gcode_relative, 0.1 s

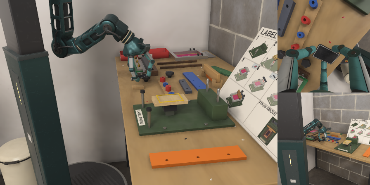R 258 -250 66, 11 -16 -98, -85 50 -18, 52, tips 0 -34 152, 30 17 152, -30 17 153. Base. Camera -360 -1042 412, 56 73 -39, 78 -62 -4

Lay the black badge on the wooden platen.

G91 G1 X-6.2 Y-19.6 Z8.8 A-3.1 B-0.6 C-0.4 S37.3
